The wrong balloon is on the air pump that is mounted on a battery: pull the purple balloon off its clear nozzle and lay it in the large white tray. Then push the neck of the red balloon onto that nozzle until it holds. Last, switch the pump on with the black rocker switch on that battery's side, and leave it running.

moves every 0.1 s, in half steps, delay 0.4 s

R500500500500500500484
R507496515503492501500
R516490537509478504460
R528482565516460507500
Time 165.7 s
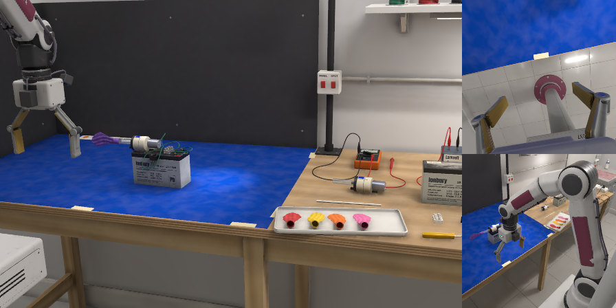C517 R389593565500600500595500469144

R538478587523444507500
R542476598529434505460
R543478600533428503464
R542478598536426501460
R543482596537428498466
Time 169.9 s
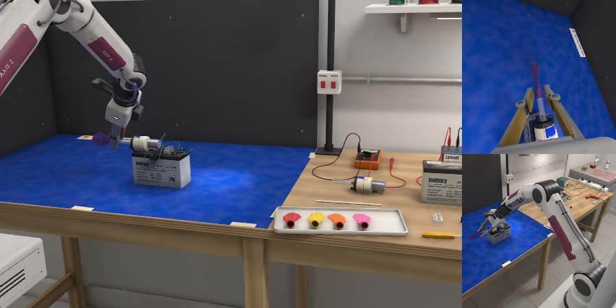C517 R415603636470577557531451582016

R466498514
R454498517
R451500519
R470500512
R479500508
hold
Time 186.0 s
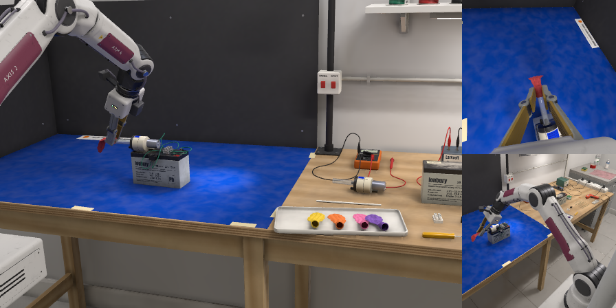C517 R413602637464583543541473587016

R507502496
R510502494494500487500
R518504491
R521508489
R520508490
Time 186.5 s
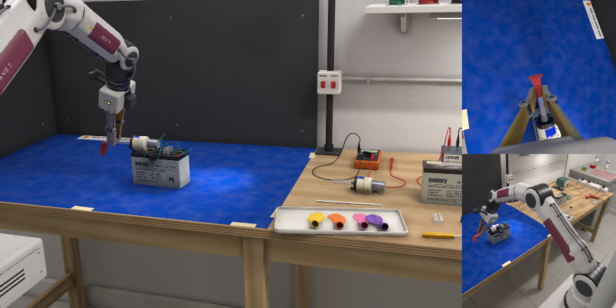C517 R414602637481591536536472589016

hold
hold
R513508494
hold
hold
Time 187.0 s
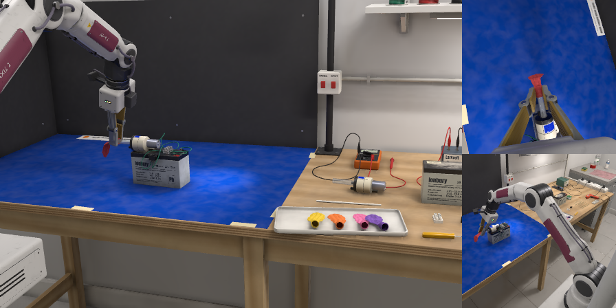C517 R415602636482592536535472589016

hold
hold
R504504500
R498500501
R497500502
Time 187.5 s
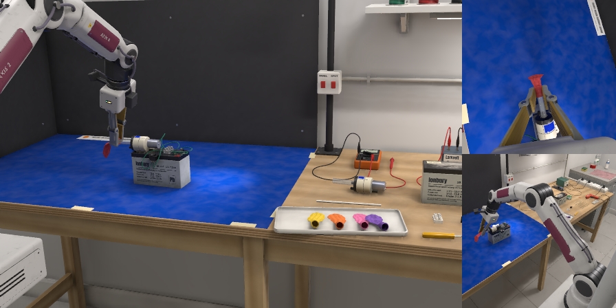C517 R416602636482592536535472589016

hold
hold
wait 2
R497500502500502500520
hold
hold
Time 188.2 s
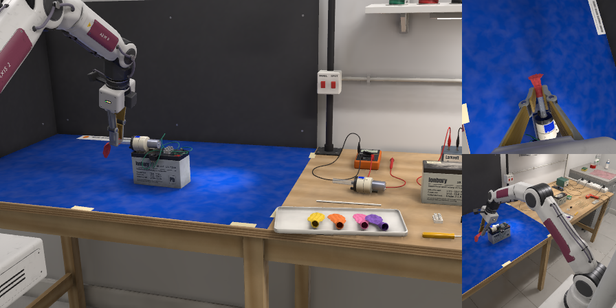C517 R415602636483592535535472589016

hold
hold
hold
hold
hold
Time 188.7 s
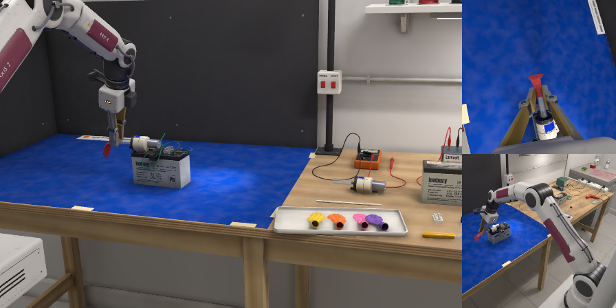C517 R415602636484592536535472589028

hold
hold
hold
hold
hold
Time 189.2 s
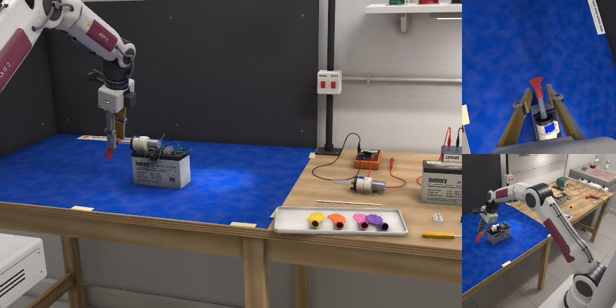C517 R415602636484592535536472589037

R503470493
R509438485500498500464
R532410468501498502500
R558406452505496504500
R590428437509496506500
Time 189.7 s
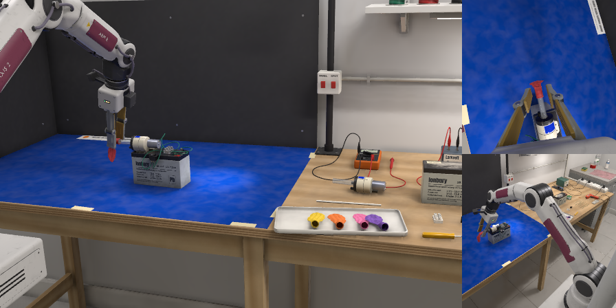C517 R415602636484592535536472589037

R610458427510496508500
R618494424509496506500
R610520431507496507500
R588542448
R564554463501496506500
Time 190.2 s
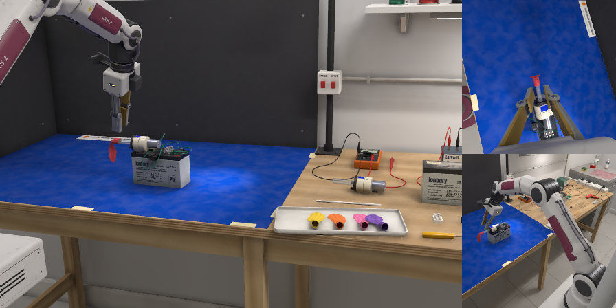C517 R424587629481591538535470589000

R540554477
R525546487
R513530494
hold
hold
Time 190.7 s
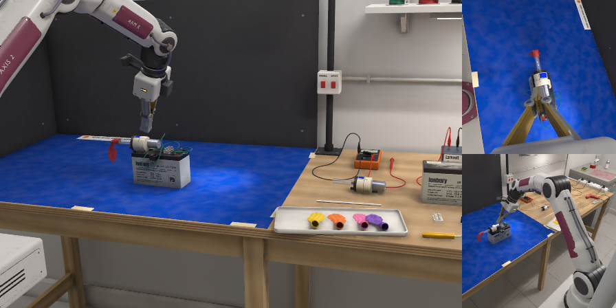C517 R442592618476588541534468589000

hold
hold
hold
hold
R498518501
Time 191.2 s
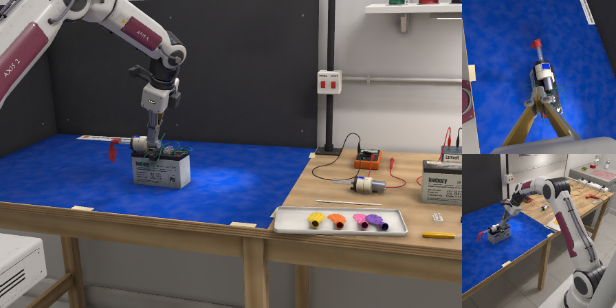C517 R444597617476588540533469589000

R497536499
R497544499
R499540498
R500534500
R500530500
R500520500
R500512500
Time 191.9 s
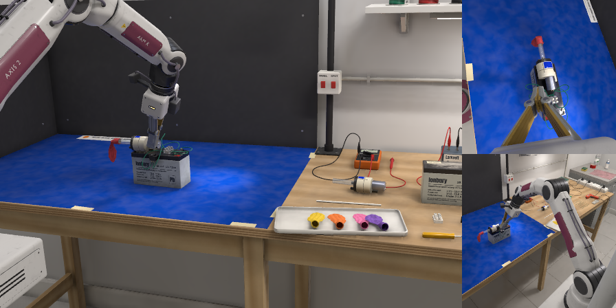C517 R444602617476588540533469589000

hold
hold
hold
hold
hold
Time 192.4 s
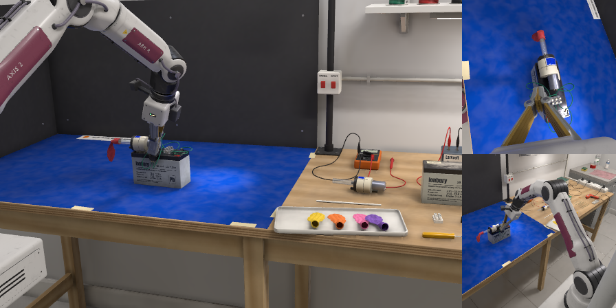C517 R444606617476588540533469589000

hold
hold
hold
hold
R497474499
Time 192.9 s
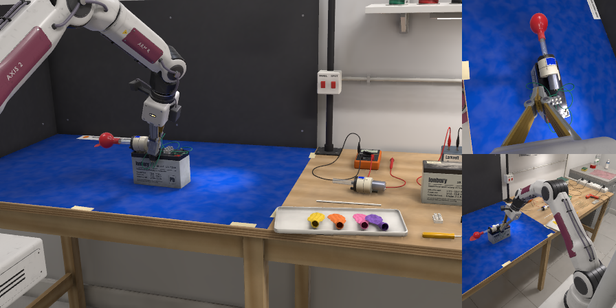C517 R444606617476588540533469589000

R497440495501500502540
R489400479503500501540
R482378459504500500540
R471384438503500498540
R465402428503500498540
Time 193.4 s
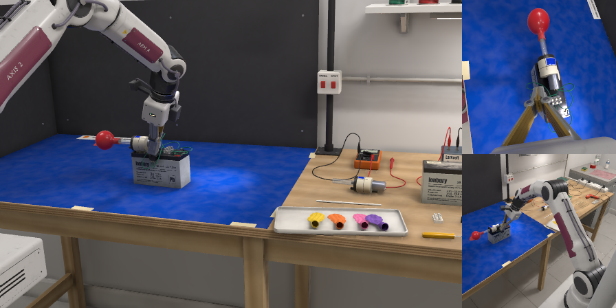C517 R444603617476588540533469589000

R465426428502500499540
R470444436502500499540
R480464456500500500540
R490480476500500500540
R496494490498500501540
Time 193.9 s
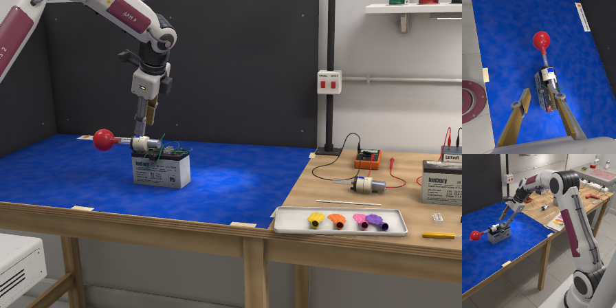C517 R439583607477587543533466588057

R498500497498498501534
R500500500
hold
R500500500500500500500
hold
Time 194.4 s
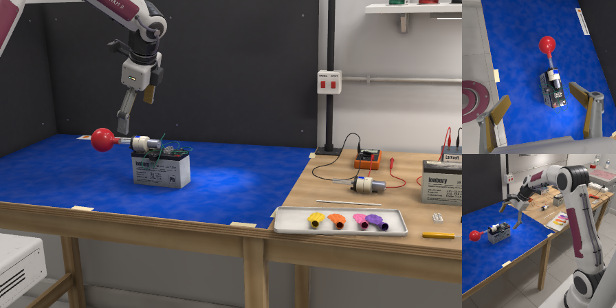C517 R437579601477587543533466588144

hold
hold
hold
hold
hold
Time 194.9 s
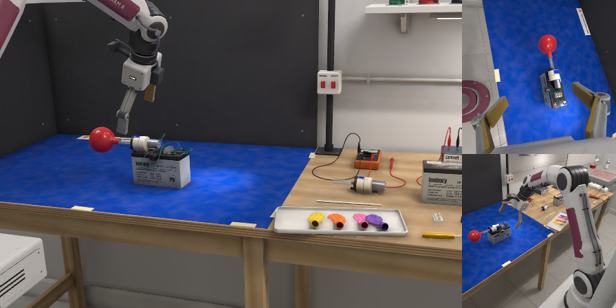C517 R437579601477587543533466588144

hold
hold
hold
hold
hold
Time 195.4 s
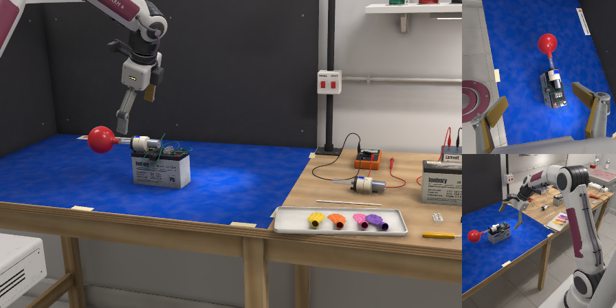C517 R437579601477587543533466588144

hold
hold
hold
hold
hold
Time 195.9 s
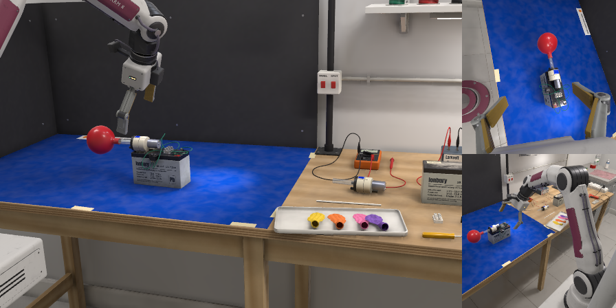C517 R437579601477587543533466588144

done
